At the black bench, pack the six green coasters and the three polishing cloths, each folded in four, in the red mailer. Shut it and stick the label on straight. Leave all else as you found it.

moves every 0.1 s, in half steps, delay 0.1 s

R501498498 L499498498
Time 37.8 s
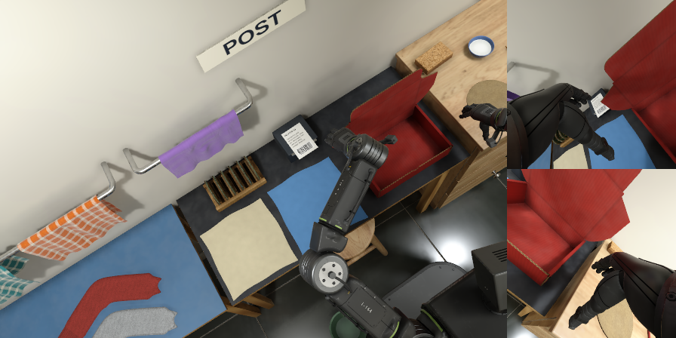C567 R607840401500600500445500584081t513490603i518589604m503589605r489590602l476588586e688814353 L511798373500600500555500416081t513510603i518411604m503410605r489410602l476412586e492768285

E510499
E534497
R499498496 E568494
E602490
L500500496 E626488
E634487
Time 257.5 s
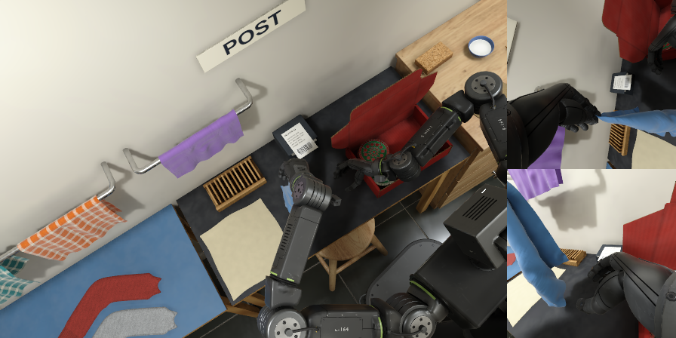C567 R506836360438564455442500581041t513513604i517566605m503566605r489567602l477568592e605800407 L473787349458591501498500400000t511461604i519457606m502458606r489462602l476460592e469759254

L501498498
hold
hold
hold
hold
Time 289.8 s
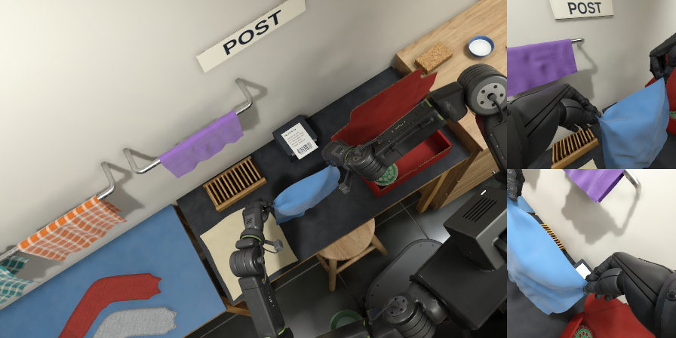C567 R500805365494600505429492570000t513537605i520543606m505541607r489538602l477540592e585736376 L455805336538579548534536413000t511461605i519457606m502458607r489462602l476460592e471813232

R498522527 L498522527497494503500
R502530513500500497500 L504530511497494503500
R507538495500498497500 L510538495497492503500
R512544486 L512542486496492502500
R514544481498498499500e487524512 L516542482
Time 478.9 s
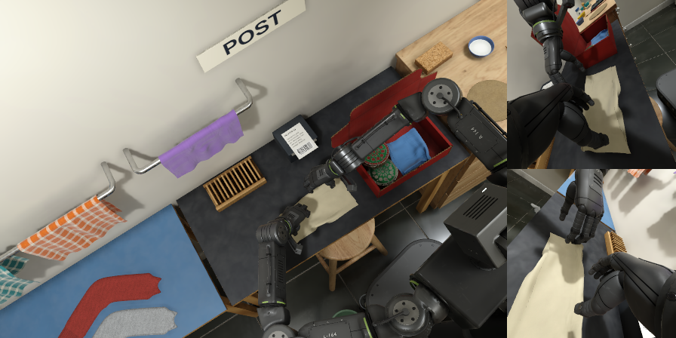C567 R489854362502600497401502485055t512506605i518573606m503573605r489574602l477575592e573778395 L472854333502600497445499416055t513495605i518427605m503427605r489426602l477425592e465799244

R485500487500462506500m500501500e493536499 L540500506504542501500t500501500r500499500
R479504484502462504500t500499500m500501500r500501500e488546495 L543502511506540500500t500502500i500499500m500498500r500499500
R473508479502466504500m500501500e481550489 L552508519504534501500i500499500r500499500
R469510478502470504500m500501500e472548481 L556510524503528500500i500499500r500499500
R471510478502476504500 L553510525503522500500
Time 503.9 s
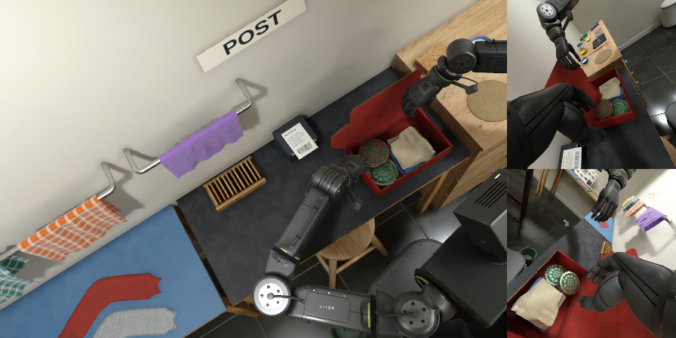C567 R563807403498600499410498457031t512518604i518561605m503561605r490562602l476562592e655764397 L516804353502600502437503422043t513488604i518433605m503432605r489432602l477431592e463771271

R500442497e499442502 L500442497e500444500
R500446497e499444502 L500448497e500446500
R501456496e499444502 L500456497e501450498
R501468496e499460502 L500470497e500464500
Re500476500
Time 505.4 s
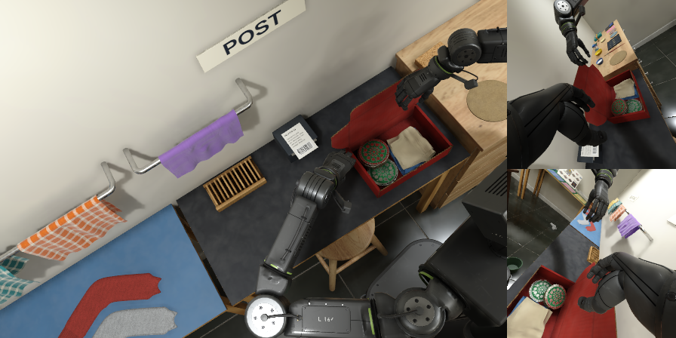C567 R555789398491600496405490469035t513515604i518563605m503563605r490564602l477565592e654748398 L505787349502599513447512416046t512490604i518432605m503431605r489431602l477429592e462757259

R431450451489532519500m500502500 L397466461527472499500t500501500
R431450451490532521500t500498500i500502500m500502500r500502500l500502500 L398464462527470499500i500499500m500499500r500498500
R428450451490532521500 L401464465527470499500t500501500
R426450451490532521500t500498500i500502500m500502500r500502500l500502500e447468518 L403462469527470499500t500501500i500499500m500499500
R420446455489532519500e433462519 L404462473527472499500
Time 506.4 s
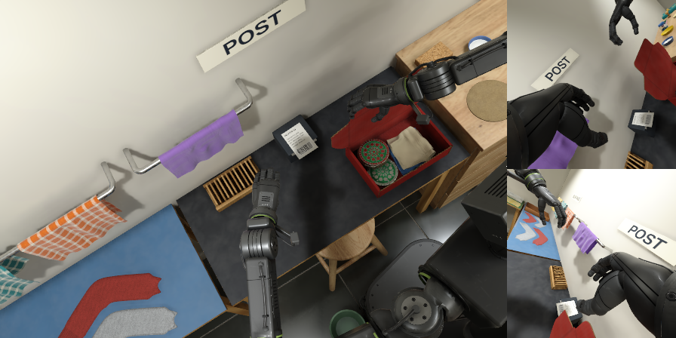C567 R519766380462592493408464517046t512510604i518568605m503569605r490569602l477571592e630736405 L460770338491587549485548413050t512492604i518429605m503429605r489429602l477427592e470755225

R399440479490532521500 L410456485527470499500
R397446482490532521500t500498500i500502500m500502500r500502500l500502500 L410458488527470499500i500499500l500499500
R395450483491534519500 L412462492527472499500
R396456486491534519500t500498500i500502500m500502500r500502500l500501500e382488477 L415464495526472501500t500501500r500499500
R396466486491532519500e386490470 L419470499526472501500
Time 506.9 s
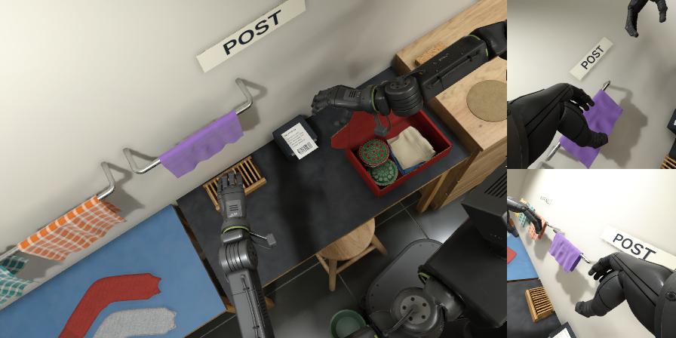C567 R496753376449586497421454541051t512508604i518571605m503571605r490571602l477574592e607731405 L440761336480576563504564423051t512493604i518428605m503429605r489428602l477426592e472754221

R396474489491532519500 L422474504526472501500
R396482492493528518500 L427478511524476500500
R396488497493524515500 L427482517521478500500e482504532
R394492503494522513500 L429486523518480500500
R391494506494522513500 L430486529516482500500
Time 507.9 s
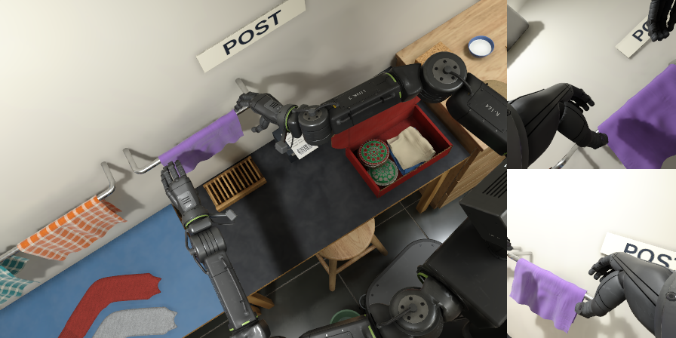C567 R448747376434574508450448569053t512507604i518572605m503572605r490572602l477574592e562733384 L406753345460556572525583449052t512493604i518428605m503429605r489428602l477426592e466759236

R448496508499512507500 L469494518508490499500
R472498505 L482494511
L495496506
hold
hold
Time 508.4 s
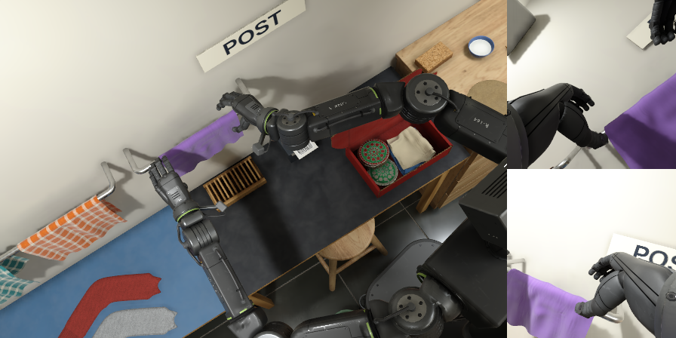C567 R438747377432572511456447573053t512507604i518572605m503572605r490572602l477574592e553736373 L400752348456553573528585455052t512493604i518428605m503429605r489428602l477426592e465763243

hold
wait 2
L506498500
R506498502 L508498499
R507498504 L511496502
hold
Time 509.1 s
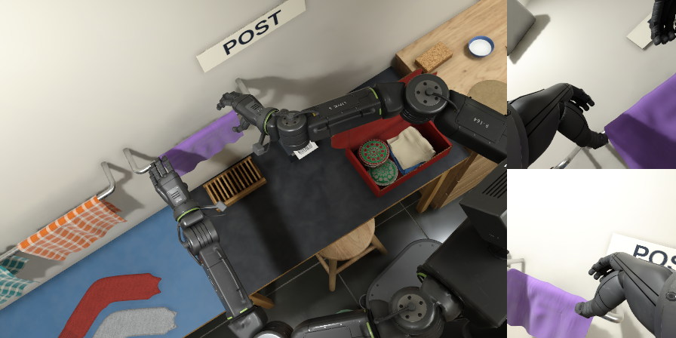C567 R438747378432572512456447573053t512507604i518572605m503572605r490572602l477574592e553736373 L400752348456553573528585455052t512493604i518428605m503429605r489428602l477426592e465764244

R507498501
hold
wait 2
R504500501 L504500501
R503504503 L503502505
R502508504 L502504510
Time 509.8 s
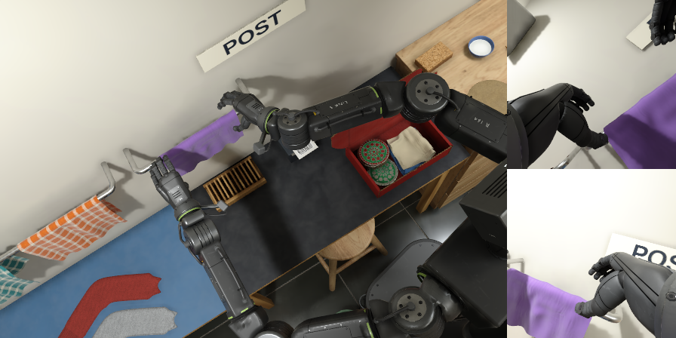C567 R439747378432572512456447573053t512507604i518572605m503572605r490572602l477574592e553736373 L400752348456553573528585455052t512493604i518428605m503429605r489428602l477426592e465764244

R500510506t500501500i500499500m500499500r500499500l500499500 L501506511t500499500i500501500r500501500l500501500
R500510506 L501506511m500501500
R502510507 L501506511
R503510505499500502500 L501506511
R503510505 L501506511
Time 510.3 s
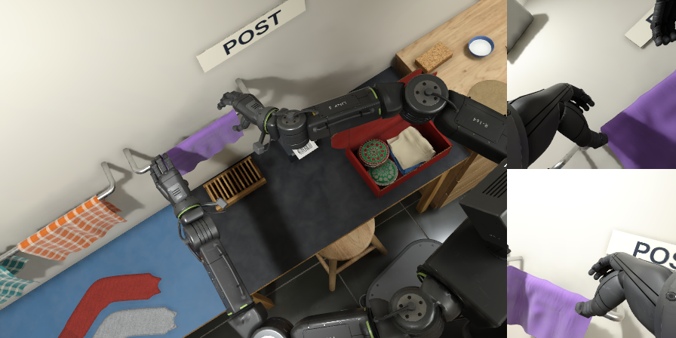C567 R438749379432572512456447573051t512507604i518571605m503571605r490571602l477573592e553738373 L400754350456553573528585455051t512493604i518429605m503429605r489428602l477427592e464765246

R500510506 L501506511
R500510506 L501506511
R500510506t500501500i500499500m500499500r500499500l500499500 L501506511500500503500t500499500i500501500r500501500l500501500
R502510504 L501506508
R502510504 L501506508
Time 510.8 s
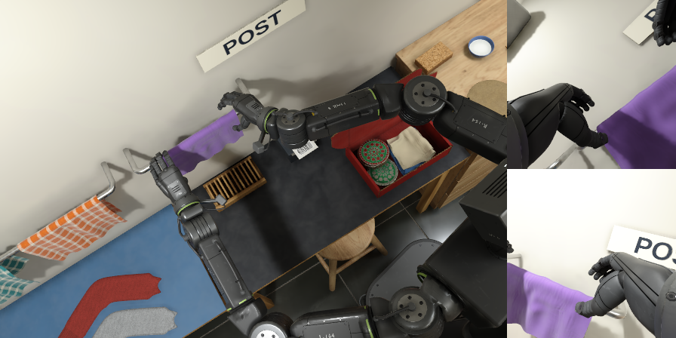C567 R437752381431572511457447573051t512508604i518571605m503571605r490571602l477572592e553739374 L399756353456553573528585455050t512492604i518429605m503429605r489429602l477427592e464765249

R502510507 L501506511500500500500
R502510507 L501506511
R502512507 L501506511
R500512506t500502500i500499500r500499500 L499506510t500499500i500501500r500501500l500501500
R502510504t500501500m500499500 L501506511t500494500i500503500m500501500
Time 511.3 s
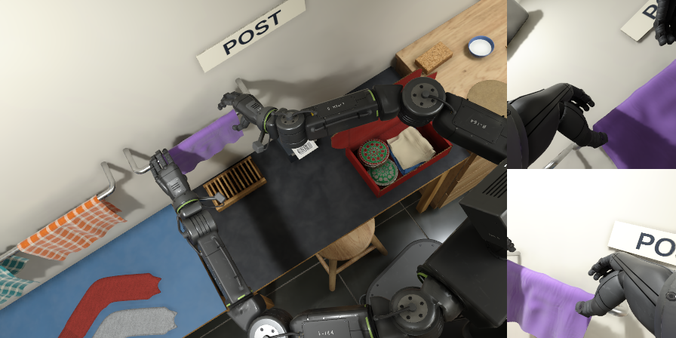C567 R437754382431572511457447573050t512508604i518570605m503571605r490571602l477572592e552741374 L397757355456553573527585455050t512492604i518430605m503429605r489429602l477428592e464764251

R502510504 L499506510t500499500i500501500m500500501
R502510507m500499500 L501506511m500501500
R502510507 L501506511
R502510507t500503500i500499500r500499500l500498500 L501506511t500499500i500501500m500502500r500502500l500501500
R500510506t500508500i500496500m500498500 L501506508t500499500
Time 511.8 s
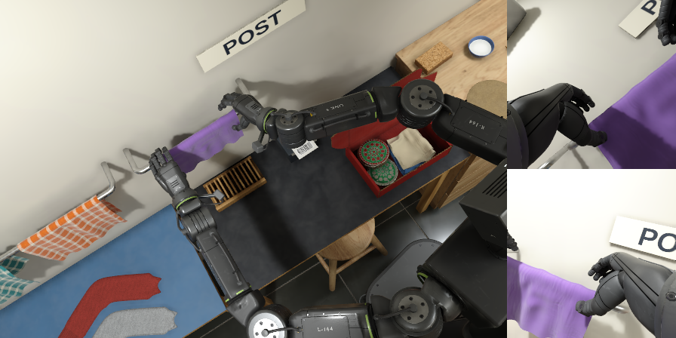C567 R436757383431572511457447573048t512509604i518569605m503570605r490570602l477572592e552743373 L396759357456553573527585455047t512490604i518431605m503430605r489430602l477429592e463763254

R500510506t500503500i500498500m500499500 L501506508
R500510506t500499500m500498500r500498500l500499500 L499506510l500501500
R500510506 L499504510t500499500m500501500
R502510507 L499504510
R502510507 L501504508t500497500i500502500r500501500
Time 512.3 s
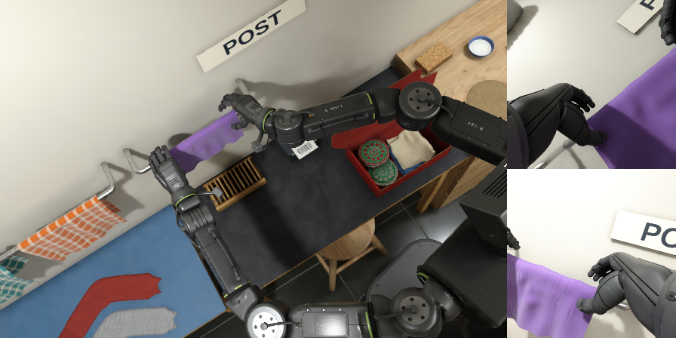C567 R435760385431572511456447573043t512512604i518567605m503568605r490568602l477569592e551744373 L395761360456553573527585455044t512489604i518432605m503432606r489432602l477431592e463762256

R502508504 L501504508t500499500i500501500m500501500
R502506504
hold
L507498501
L507498501
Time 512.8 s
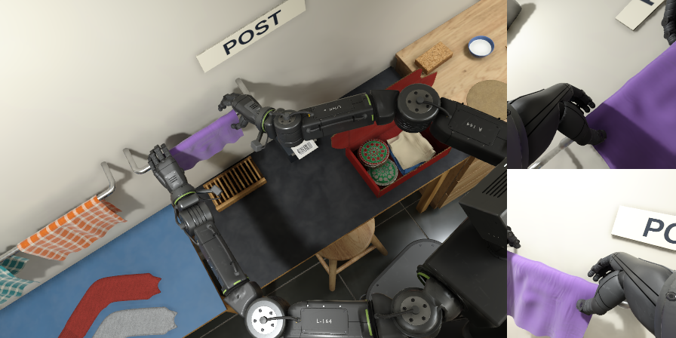C567 R434762386431572511457447573043t512512604i518567605m503567605r490567602l477569592e551746372 L394762361456553573527585455042t513488604i518433605m503433606r489433602l477431592e463761258

hold
hold
hold
hold
hold
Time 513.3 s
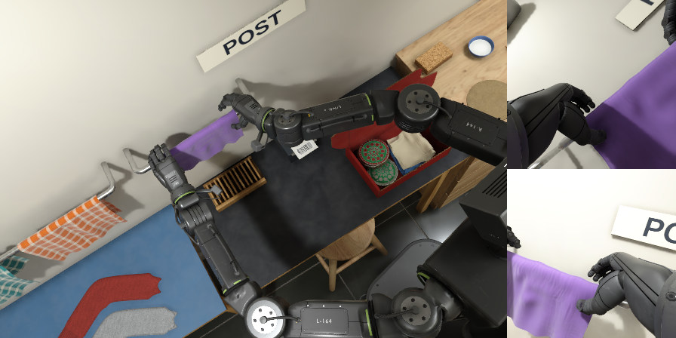C567 R434762386431572511457447573043t512512604i518567605m503567605r490567602l477569592e551746372 L394762361456553573527585455042t513488604i518433605m503433606r489433602l477431592e463761258

hold
Rt500501500i500499500m500499500r500499500l500499500 Lt500499500i500501500m500502500r500501500l500501500
Rt500505500i500495500m500495500r500495500l500495500 Lt500495500i500505500m500505500r500505500l500505500
Lm500505500l500505500
Rt500504500i500495500m500495500r500495500l500495500 Lt500496500i500505500m500506500r500505500l500505500
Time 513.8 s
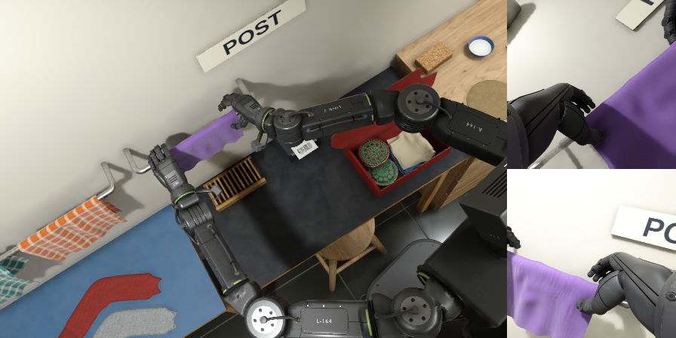C567 R434762386431572511457447573040t512513604i518566605m503566605r490566602l477567592e551746372 L394762361456553573527585455039t513486604i518435605m503435606r489434602l477433592e463761258

Rt500504500i500495500m500495500r500494500l500495500 Lt500496500i500504500m500506500r500505500l500505500
Ri500496500m500495500r500494500l500495500 Lt500496500i500504500m500506500r500505500l500505500
Rt500504500i500496500m500495500r500494500l500495500 Lt500496500i500504500m500506500r500505500l500505500
Rt500504500i500496500m500495500r500494500l500495500 Lt500496500i500504500m500506500r500505500l500505500
Rt500504500i500496500m500495500r500494500l500495500 Lt500496500i500504500m500506500r500505500l500505500
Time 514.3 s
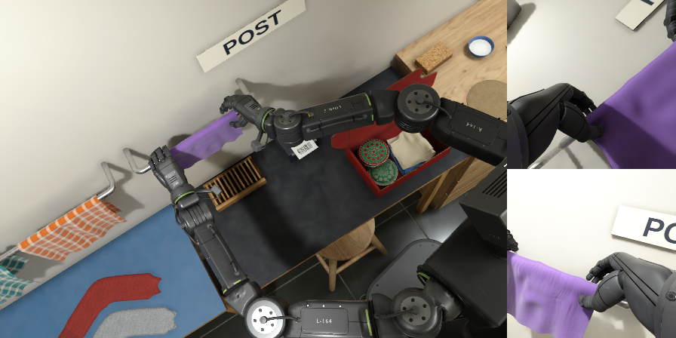C567 R434762386431572511457447573026t513519604i518558605m503557605r490557603l476559592e551746372 L394762361456553573527585455024t513480604i518442605m503445606r489442602l477441592e463761258

Rt500504500i500496500m500495500r500494500l500495500 Lt500495500i500504500m500506499r500505500l500505500
Rt500504500i500496500m500495500r500494500l500495500 Lt500495500i500505500m500507499r500505500l500505500
Rt500504500i500495500m500495500r500494500l501495500 Lt500495500i500505500m500508499r500505500l500505500
Rt500505500i500495500m500495500r500494499l501495500 Lt500494500i500505500m500503499r500506500l500505500
Rt500506500i500494500m500494500r500493499l500495500 Lt500497499i500506500r501507499l500505500
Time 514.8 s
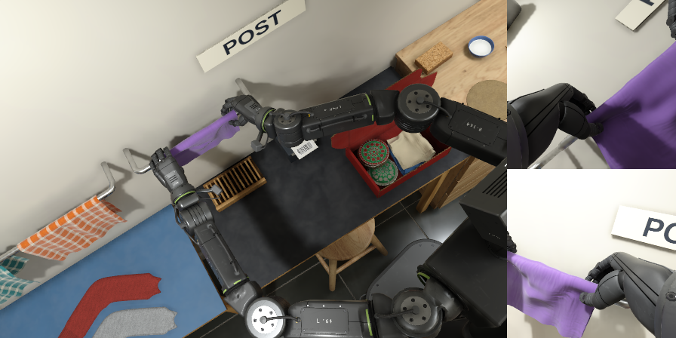C567 R434762386431572511457447573016t513523605i518552605m503550606r490548603l477551592e551746372 L394762361456553573527585455016t513476605i518448606m503448607r489448603l477449592e463761258

R504500498t500502499i500493499m500493499r500493499l500495500 Li500507500r501509499l500505500
Ri500492499m500492499r500494499l500495500 Li500509499r501504498l500505500
Rt500507498i499495498m500496498r500497499l500496500 Li500510498l501506500
Rt500512498i499494498 Lt500494499i499507498m500504499r501506498l501501500
Rt501517497i499491497m501495497 Lt501488497i499509496m501505498r500504498l501502499
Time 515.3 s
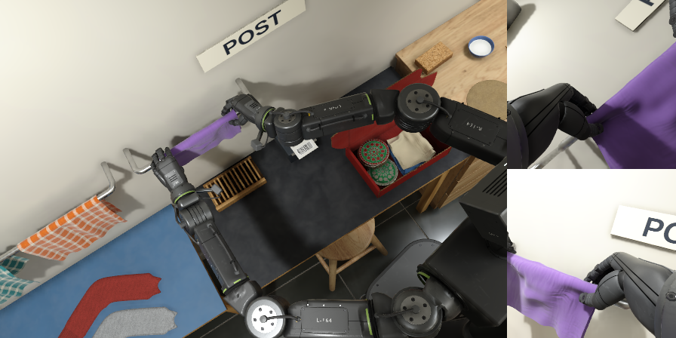C567 R434762386431572511457447573014t513522605i518550607m503547607r489542603l477543592e551746372 L394761362456553573527585455015t512477605i519451607m503449606r489449603l476456592e463760258

Rt501518496i499490497 Ll501502499
Rl501499499 Lr501505498
Rt501517495i499489496m500493497r501497499l501498499 Lr501504499
Rl501499500
Rr501496499
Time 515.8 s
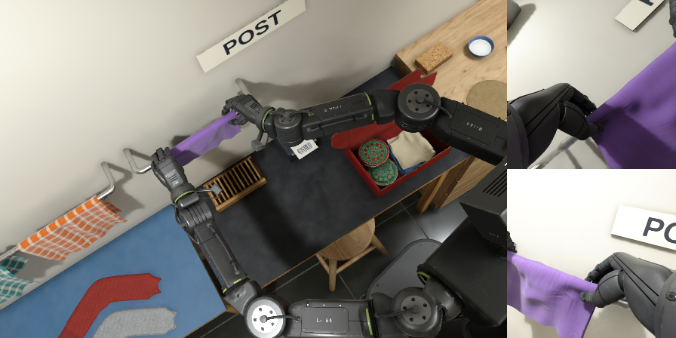C567 R434762386431572511456447573013t513524605i518550607m503548607r489543603l476543592e551746372 L394761362456553573527585455014t512477605i519451606m504450606r489449603l477456592e463761258

hold
R504498495t502519494i499488496m501492496l501498499
R505496494t502520494e500494494 L507500495
L509500492
R507494492 L511500491
R508492491 L510498488
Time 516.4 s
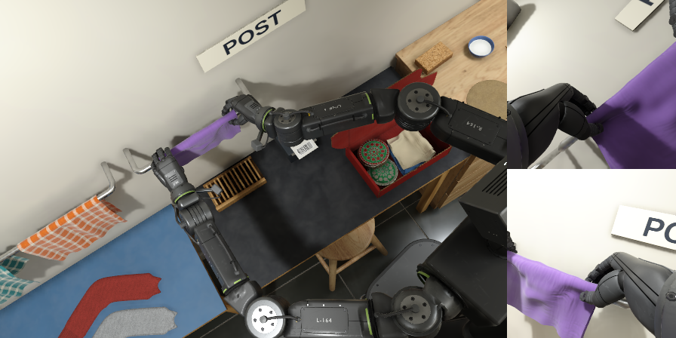C567 R434762386431572511456447573013t513524605i517550606m504548607r489543604l476543592e551745372 L394762362456553573527585455014t512477605i519451607m504449606r489449604l477455592e463761258

R509490489 L510498488
R510488488 L512496486
R510486488 L513494485
R512484486 L514494483
R512482486 L516492482
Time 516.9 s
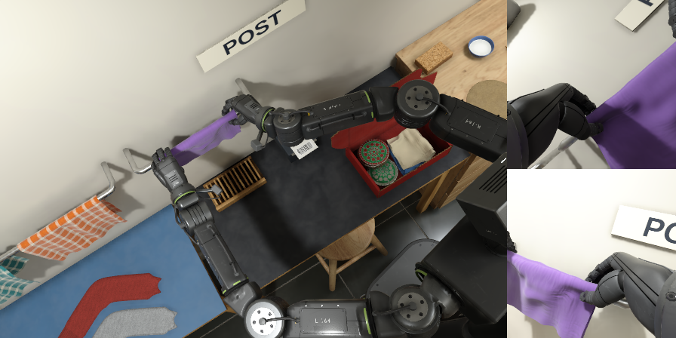C567 R434762386432572511456447573013t512524605i517550606m504548607r489543604l476543592e551744373 L394762361456553573527585454014t513476605i519450607m504449607r489449604l477455593e463762257

R513480485 L516492482
R514478483 L516492482t501488497i498512497
R514478483 L516492482t501487496m500507497r501506498
R514478483i500487496 L517492483t501485496i498514496
R514478483m500490496r502493497 L517492483t501485496m500507497
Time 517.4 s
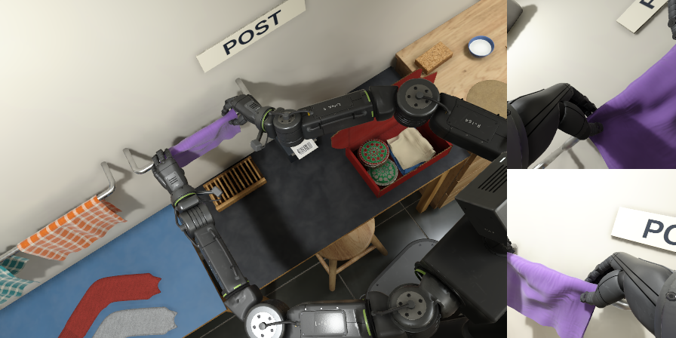C567 R434761385431572511456447573015t511523606i517550606m504550607r488545605l474544592e552744373 L394760359456553573527585455013t513475604i518449607m504449606r490451603l477458592e463763255

R514480483t503522493 L515496489t501487496i499513495m500505498r500503499
R512488486 L514498493t501491497i500509496m500503499
R508496488m501491496 L511496496i500509496m500503499
R505498491t501510497i500495498m501493497l502497499 L510496495
R505498491t501504499i500498499m500495498r501490496 L508494494t501491497i499510497r500501500
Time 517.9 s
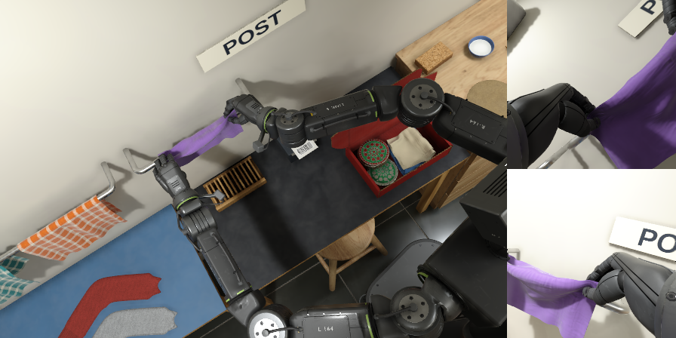C567 R436757383431572511456446572000t512533603i517543605m504546606r489549606l477543592e552742373 L396759357456553573527585455000t513467603i518456606m504455604r490455602l477458592e463764253

R505498494t501505499i500497499m500495498
Rt501507498i500496499m500495498 L508496497t501490496m500503499
Rt501508497i500495498 Lt501489496i499510496r500501500
R504502501t501507498 Lm500503499
Rt501506498i499496499 Li499510496
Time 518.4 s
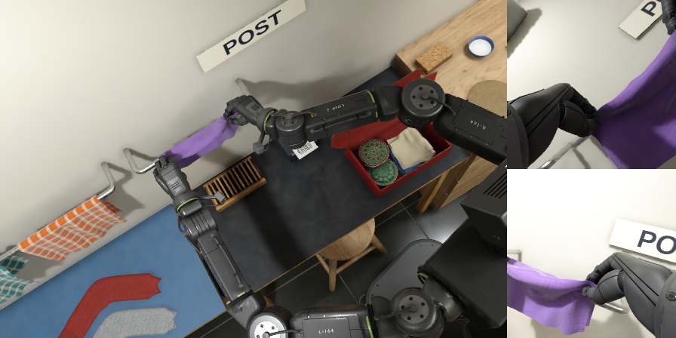C567 R436756382431572511456447572000t513533604i518544605m503543605r488545604l477542592e552742373 L397759356456553573527585455000t513468603i517456606m504456604r490456602l477458592e463764252

Lr500501500
Li500511496
hold
Lr500501500
Lt501487496m500503499
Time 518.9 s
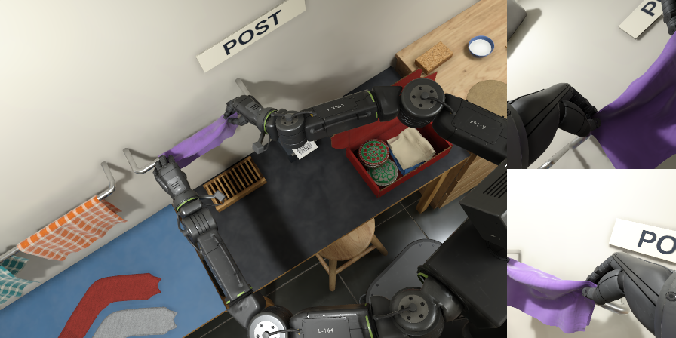C567 R436756382431572511456447572000t513532604i517543605m503543605r488545604l477542592e552742373 L397759356456553573527585455000t513468603i518457606m504456604r490457602l477458592e463764252

hold
Lr500501500
Lt501487495i498511495m500504498
Lm500504499
Lt501487495r500501500
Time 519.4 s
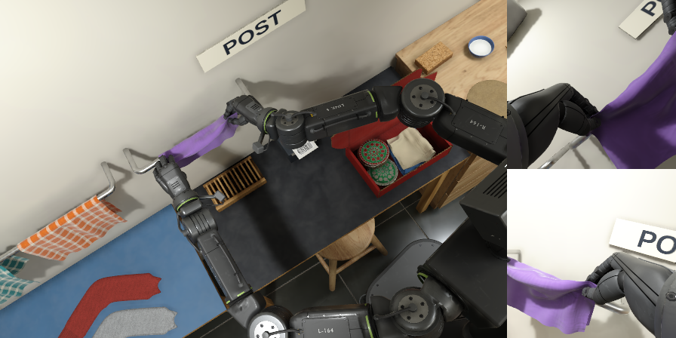C567 R436756382431572511456447572000t513532604i517543605m503543605r488545604l477542592e552742373 L397759356456553573527585455000t513467604i519457606m503457604r490459602l477458592e463764252

hold
hold
Lr500501499
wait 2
R504502501 L506496500t502484494i498513495m501504498
R506500500 L506494500t503478490i497517493m501506497r500501500l500501500
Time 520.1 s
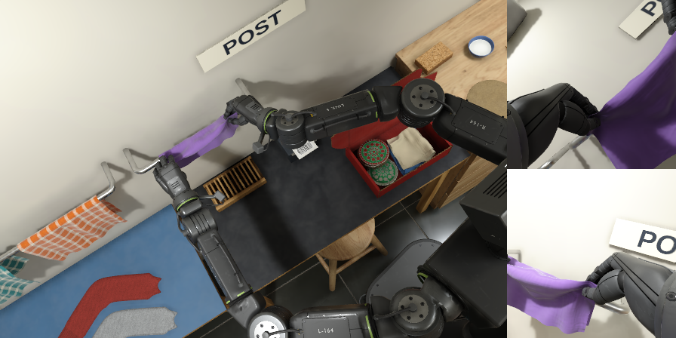C567 R436756382431572511456447572000t513532604i517543605m503543605r488545604l477542592e552742373 L397759356456553573527585455000t513467604i519457606m503457605r490460601l477458592e463764252

R506498500 L505492497t503477489
R507496498 L507490498t503476488i495516492m500507496
R505490497t501508498i500496498m500497499 L508486497498502499500r500501500l500501500
R507484495498500499500t501509497i500495498m500496499r500498499 L508482497495502496500
R508480494500502497500t501510497i500494498 L508474494491500495500
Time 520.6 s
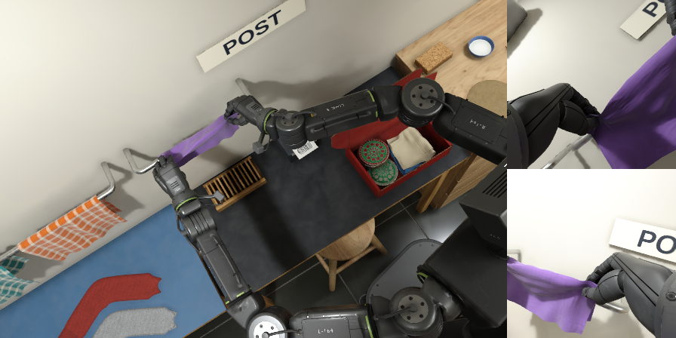C567 R436756382431572511456447573000t513532604i517543605m503543605r489539602l477542592e552741373 L397757356456553573527585454000t511466603i518458606m503457605r490461601l477459592e463763252

R511476491t501511496m500495498 L508470494490500494500r500501500l500501500
R511474491501502496500i499493497 L508466494487500494500
R511472491501502496500t501512496 L507464492485500493500
R512470489500502494500 L508462491484498491500r500501500l500501499
R513470488500504494500 L511464491485500490500
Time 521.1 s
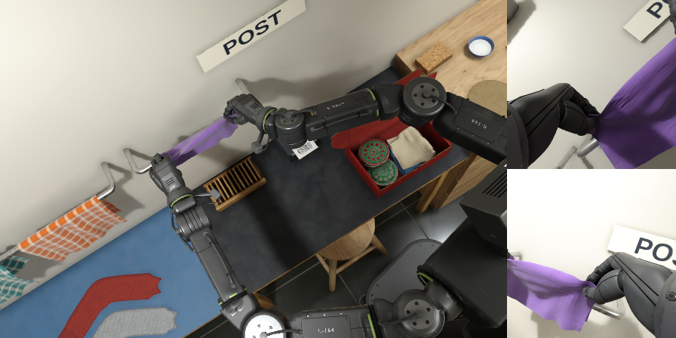C567 R437751380433574512456448573000t512532604i517543605m503542606r489538601l477542592e552738372 L397752355459560568531580448000t511466603i518457606m502457605r490463601l477460592e463751251

R513472485501504493500 L512466489487500491500
R515474486 L513472488487500491500r500501500
R512480486501502496500 L512476489490500494500
R511484491500502497500 L512480492491500495500r501501500l500499501
R508490494500502497500e498488487
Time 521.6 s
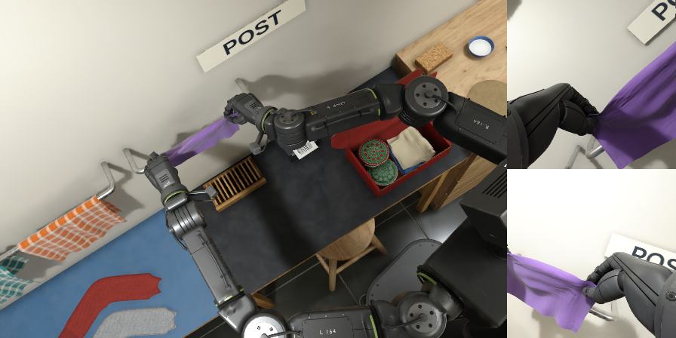C567 R439746378437576514455450574000t512533604i517544605m503542606r489538601l477542592e552735371 L398746352463570562536572440000t511466603i518457606m502457605r490464601l478461591e463746250

R507494498
Ll500501500
hold
hold
hold
